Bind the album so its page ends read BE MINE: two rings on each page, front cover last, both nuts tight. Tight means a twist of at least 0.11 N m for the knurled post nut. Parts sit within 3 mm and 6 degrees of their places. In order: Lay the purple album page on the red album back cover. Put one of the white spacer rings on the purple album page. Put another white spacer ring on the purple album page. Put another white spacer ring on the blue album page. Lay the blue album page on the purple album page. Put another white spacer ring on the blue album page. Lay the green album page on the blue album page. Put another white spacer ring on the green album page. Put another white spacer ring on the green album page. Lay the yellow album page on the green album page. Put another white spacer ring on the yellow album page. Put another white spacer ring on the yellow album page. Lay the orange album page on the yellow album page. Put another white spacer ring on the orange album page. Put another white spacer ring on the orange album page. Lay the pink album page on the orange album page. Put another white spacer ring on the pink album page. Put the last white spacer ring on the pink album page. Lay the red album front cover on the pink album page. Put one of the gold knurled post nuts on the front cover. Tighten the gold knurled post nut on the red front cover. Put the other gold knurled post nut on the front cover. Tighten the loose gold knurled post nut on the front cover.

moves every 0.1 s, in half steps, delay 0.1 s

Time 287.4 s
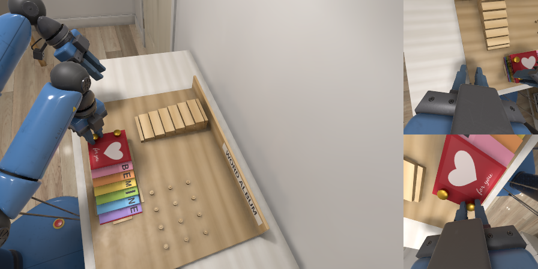C555 R445658348500600500429500430021e423618274 L443639395557582500500500400024e372627334

R501500498500618500500
R501500498500608500510
R501500498500566500507
hold
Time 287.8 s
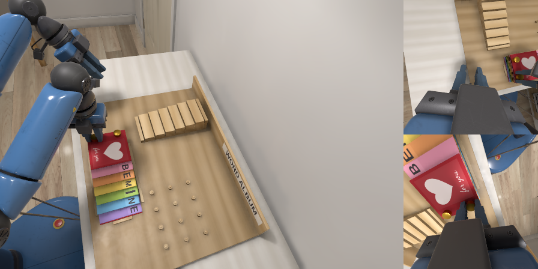C555 R445658348500600501400500503021e423618274 L443639395557582500500500400024e372627334

R500500500500504500500
hold
R500498500
hold
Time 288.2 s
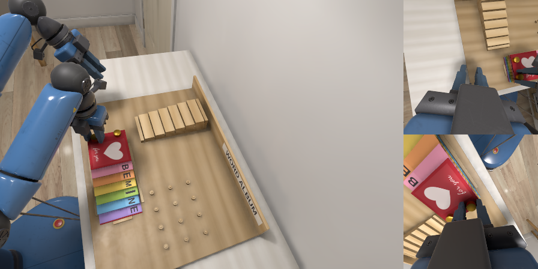C555 R445658348500600500400500508028e423618274 L443639395557582500500500400024e372627334

hold
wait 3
R500500500500450500500
R500500500500400500500
R500500500500386500500
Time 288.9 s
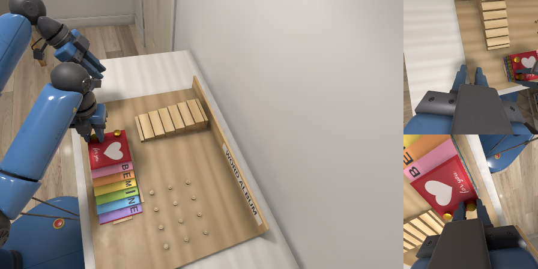C555 R445658348500600500404500471028e423618274 L443639395557582500500500400024e372627334

R498500499501384498500
R498498499501384498500
R500498500500384500500
R500500500500382500500
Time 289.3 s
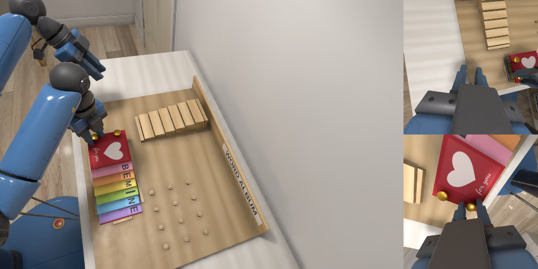C555 R445658348500600501463501407028e423618274 L443639395557582500500500400024e372627334

R500500500500384500500
R500500500498384499500
R500500500498384499500
R500500500500384500500
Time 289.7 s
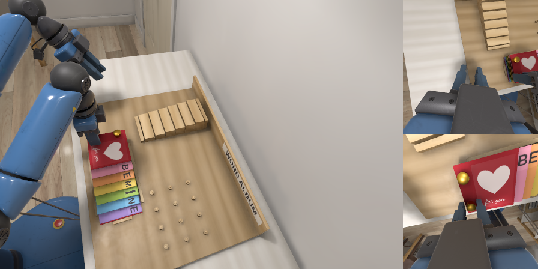C555 R445658348500600500540500408028e423618274 L443639395557582500500500400024e372627334

R500498500500384500500
R501498498500384500500
R500500500500384500500
R500500500500384500500
